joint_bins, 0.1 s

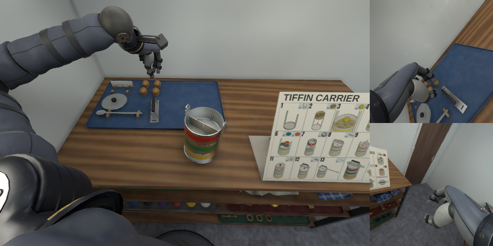R joints -43 48 113 129 86 -101 21, 208 -550 323, 35 -1 -94, 80 -52 30, 26, tips 15 26 124, 24 67 125, 6 67 125, -10 40 66, -21 39 59. L joints 104 80 -89 117 65 -76 48, 513 395 232, 7 8 -99, -98 -18 -9, 16, tips 15 -31 124, 24 -62 125, 6 -62 125, -10 -40 66, -21 -39 59. Torso joints 624. Head 30 49. Camera 118 39 543, 57 33 -75, 50 -87 0

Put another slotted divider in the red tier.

128 127 128 128 128 128 128 69 128 128 128 128 128 128 128 128 128 128 128 128 128 128 128 135 128 116 116 128 133 122 42 128 128 128 128 128 128 128 128 128 128 128 128 128 128 128 129 128 128
